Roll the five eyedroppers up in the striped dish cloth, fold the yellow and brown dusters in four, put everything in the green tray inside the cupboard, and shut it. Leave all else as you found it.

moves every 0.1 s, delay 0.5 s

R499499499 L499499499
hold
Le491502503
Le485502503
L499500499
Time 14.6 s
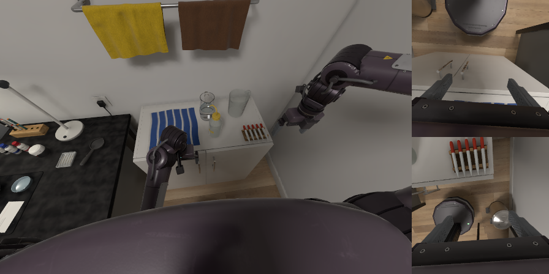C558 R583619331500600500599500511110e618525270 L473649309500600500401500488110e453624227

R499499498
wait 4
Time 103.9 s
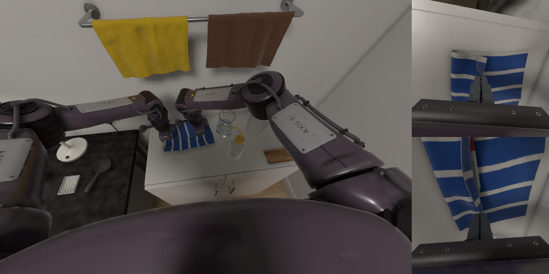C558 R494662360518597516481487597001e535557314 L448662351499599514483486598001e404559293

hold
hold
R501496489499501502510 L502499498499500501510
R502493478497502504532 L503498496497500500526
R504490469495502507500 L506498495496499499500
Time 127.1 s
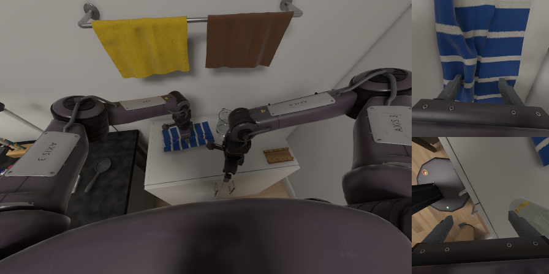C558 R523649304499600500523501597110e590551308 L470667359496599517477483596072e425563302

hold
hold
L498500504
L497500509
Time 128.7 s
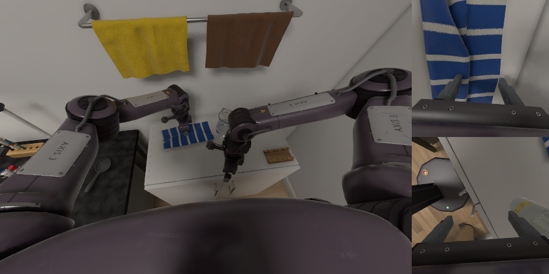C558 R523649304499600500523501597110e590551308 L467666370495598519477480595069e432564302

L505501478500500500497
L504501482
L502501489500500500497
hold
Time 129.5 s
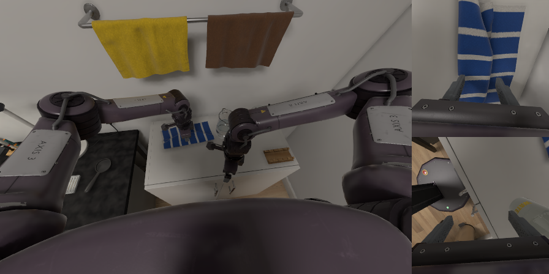C558 R523649303499600500523501597110e590551308 L470662356495598520477479595057e422560301

L500501499495500499540
L499501499494500499540
L499501499494500498531
L499501499494500498500
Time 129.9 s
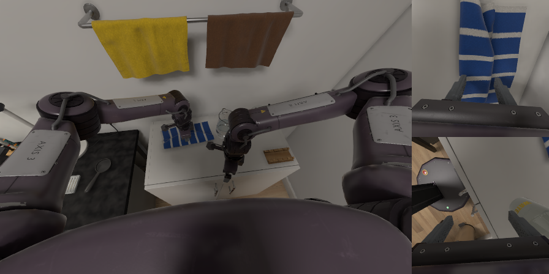C558 R523649303499600500523501597110e590551307 L470662356495598520477479595054e422560301

L500502499493500498500
L500502498493500498500
L500503497494500499500
L500506497
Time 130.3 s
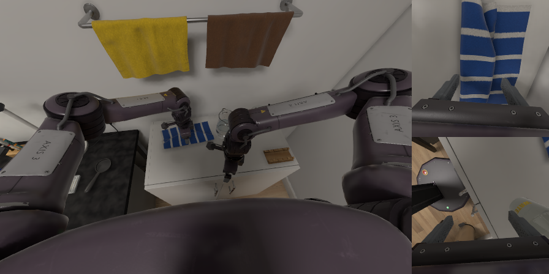C558 R523649303499600500523501597110e590551308 L470663356496599512477487596090e424561302

L500509498499500500500
L499510499
L499510499
L499510498
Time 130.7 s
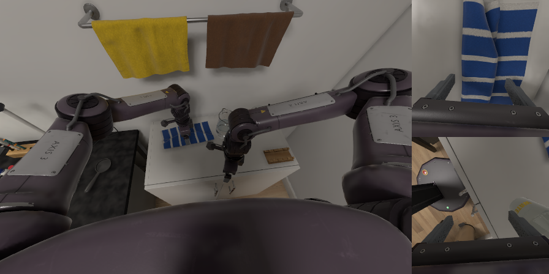C558 R523649303499600500523501597110e590551307 L470664356499600502477498597099e428562302

L499508498
L499504499
hold
hold
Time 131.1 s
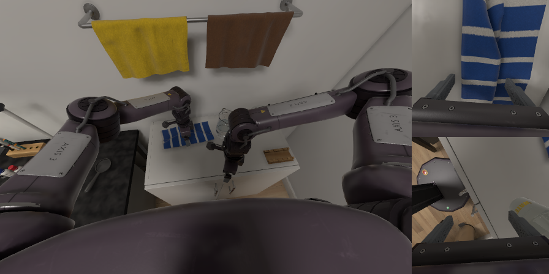C558 R523649303499600500523501597110e590551308 L471668356499600500477500597099e432565302

L499499498500500499497
hold
hold
L500499499500500500497
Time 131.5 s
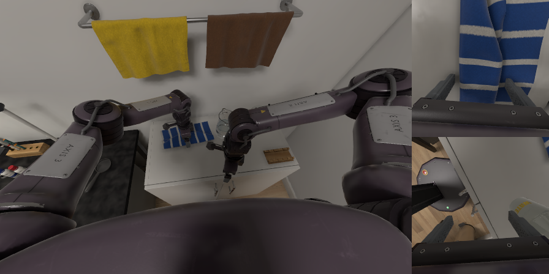C558 R523649303499600500523501597110e590551307 L470672356499600500477500597099e433567302

hold
hold
L499499498500500500497
hold
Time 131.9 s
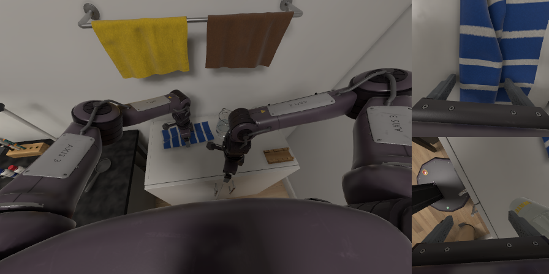C558 R523649303499600500523501597110e590551307 L470672356500600500477500597096e433567302

L499499498500500500497
hold
L500499499500500500497
hold
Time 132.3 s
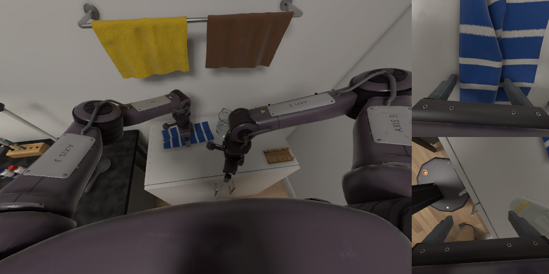C558 R523649303499600500523501597110e590551307 L471672356500600500477500597090e433567302

L499500498500500500497
L499500496
L500499495501500500497
L500499495
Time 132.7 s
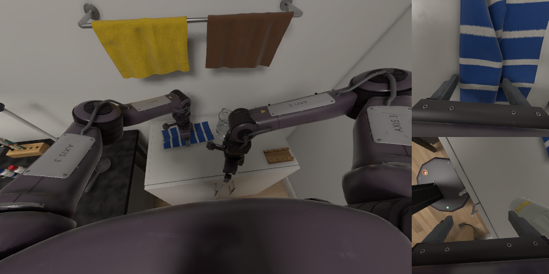C558 R523649303499600500523501597110e590551307 L470672356500600500477500597084e433567302

L500499496500500500497
L500499496
L501499495500500500497
L500499495
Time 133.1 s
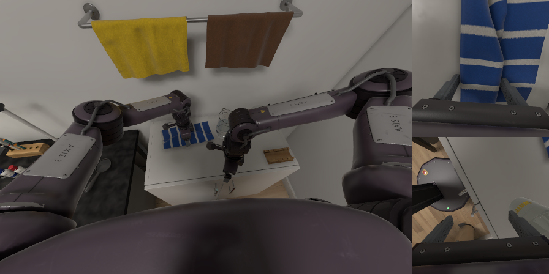C558 R523649303499600500523501597110e590551307 L471672355500600500477500597078e432567302

L500499495500500500497
L500499495
L500499495500500500497
L500499495
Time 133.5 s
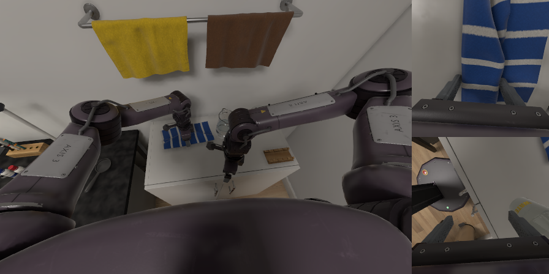C558 R523649303499600500523501597110e590551307 L471672354500600500477500597072e432567302

L500499495500500500497
L500499495
L500499496500500500497
hold
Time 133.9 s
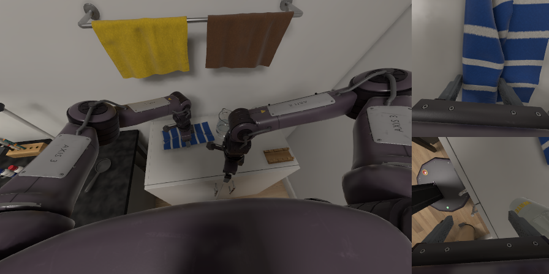C558 R523649303499600500523501597110e590551308 L471672352500600500477500597066e430567302

L500499498500500500497
hold
L500500499500500500497
hold
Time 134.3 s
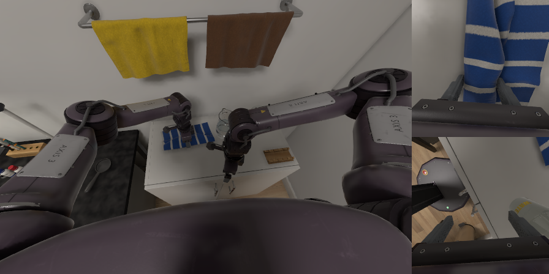C558 R523649303499600500523501597110e590551307 L472672351499600500477500597061e429567301

L499499498500500500497
hold
L499499499500500499497
hold
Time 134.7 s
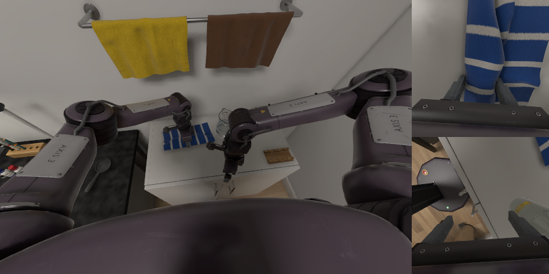C558 R523649303499600500523501597110e590551308 L472671351499600500477500597055e429567301

L499499499500500500497
hold
L500499499501500500497
hold
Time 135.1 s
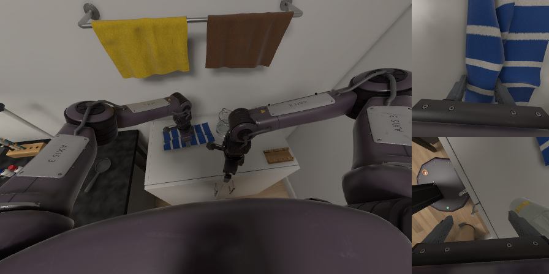C558 R523649303499600500523501597110e590551308 L472672351499600500477500597049e429567301

L499500498500500500497
hold
hold
L500499499
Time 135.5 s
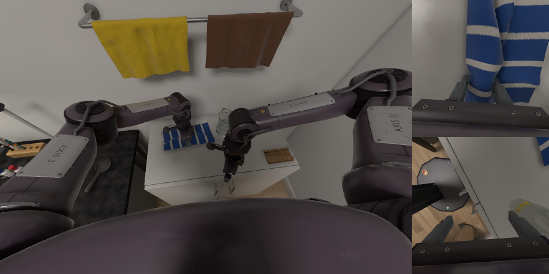C558 R523649303499600500523501597110e590551308 L472671351500600500477500597043e429567301

hold
L500499498500500500497
hold
L500499497500500500497
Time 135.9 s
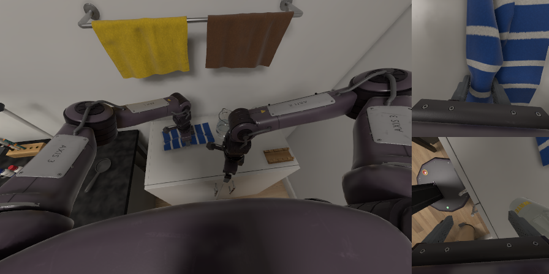C558 R523649303499600500523501597110e590551308 L472672351500600500477500597040e429567301

L500499496
L500499496500500500497
L499499497
L499499495e501497501
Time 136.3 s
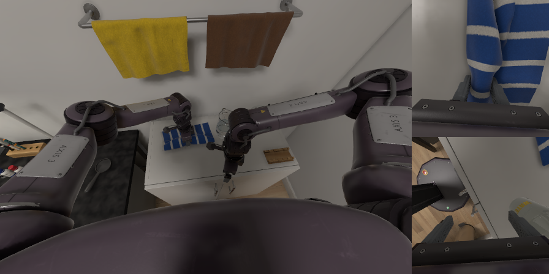C558 R523649303499600500523501597110e590551308 L472672351500600500477500597037e429567301

L500498487498500499500
L501498480495501499500
L501498478494501499500
L502497477494500498500
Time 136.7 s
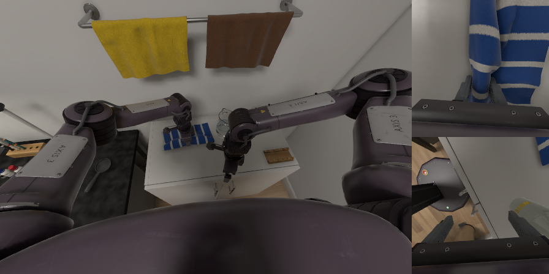C558 R523649303499600500523501597110e590551308 L472672350500600500477500597032e428567301

L502497478493500498500
L501498480492501498500
L501498481493501498500
L500498482493501499500
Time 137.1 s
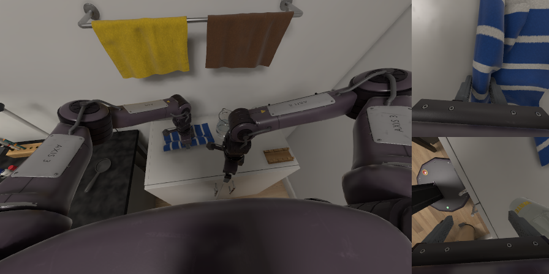C558 R523649303499600500523501597110e590551308 L472671344500600495478505597032e427566301

L501498483492501499500
L502497484492501498500
L501497486493501498500e506498502
L500497486493500498500e506496503
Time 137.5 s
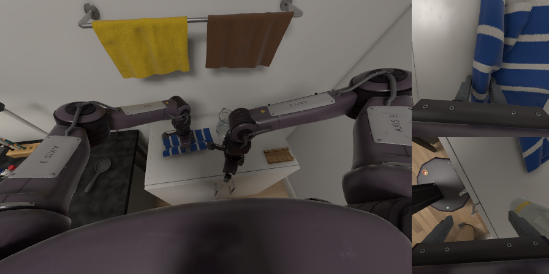C558 R523649303499600500523501597110e590551308 L473670335503599484479516596032e424567300

L500498487493500499500e508498502
L500498487492501499500e511499502
L500497488492501498500e512499503
L500497489493501498500e510499502
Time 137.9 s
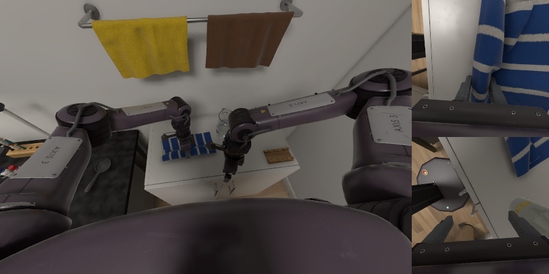C558 R523649303499600500523501597110e590551308 L474670328505596473481527594032e425568300

L500498489493501499500e513500502
L500498490493500499500e514500503
L500498490493500499500e514500502
L500498490492501498500e517501502
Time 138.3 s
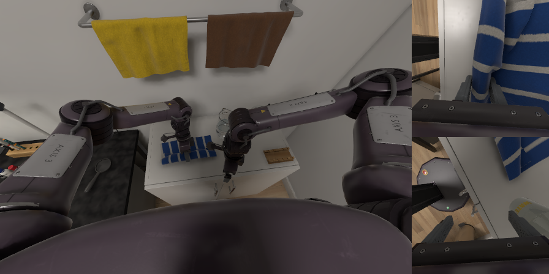C558 R523649303499600500523501597110e590551308 L474669323507592462482539591032e427566301

L500498491492501498500e519502501
L500497493493500499500e520503501
L500498493493500499500e522505500
L499498493492501499500e527505498
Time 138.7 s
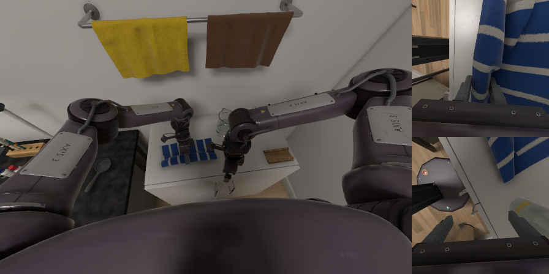C558 R523649303499600500523501597110e590551308 L474668319509587452483549586032e431566302

L499498493492501499500e529505497
L500497495494500499500e525505498
L500498495495500499500e521505497
L499498496496501499500e519504497
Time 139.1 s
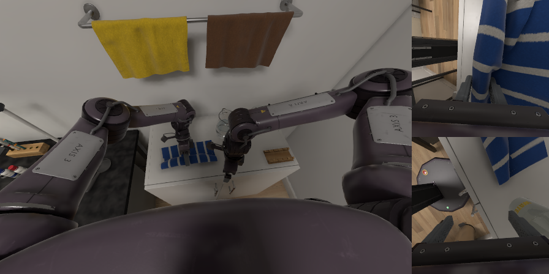C558 R523649303499600500523501597110e590551308 L475668316510581442485559580032e437566303

Le512503498
hold
hold
hold
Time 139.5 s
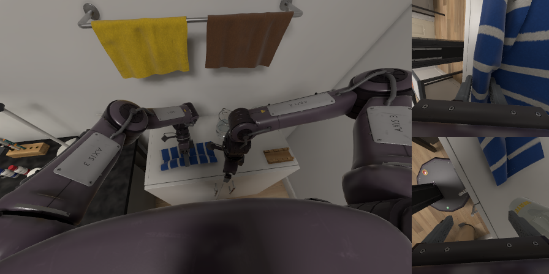C558 R523649303499600500523501597110e590551307 L475667315511574434487567573032e447568302

hold
L498499496
hold
hold
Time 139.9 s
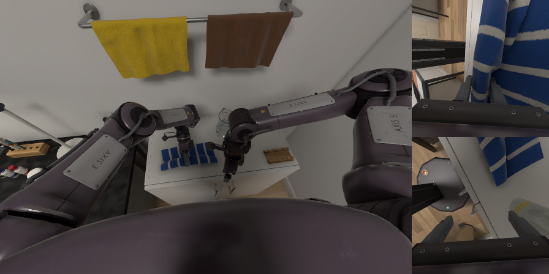C558 R523649303499600500523501597110e590551308 L475667314511572432488569571032e451569301

R499499499
hold
L500499497500500500503
L499499498
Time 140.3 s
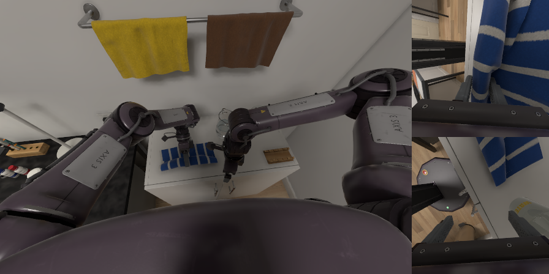C558 R523649303499600500523501597110e590551308 L474667314511572432488569571032e450569301

L498499499502500500504e495496502
L498499499503500500500e490493503
L498498500503499500500e491494502
L498499500503500501500e494496500
L498499500504500501504e493498502
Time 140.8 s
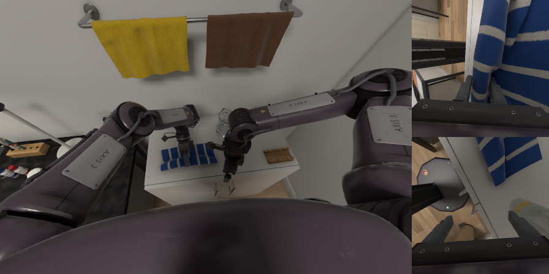C558 R523649303499600500523501597110e590551308 L475667314511572432488569571032e450569301

L499499500504500500500e493498502
L498499501503500500500e496498500
L499499500503500500500
L499499500503500501504
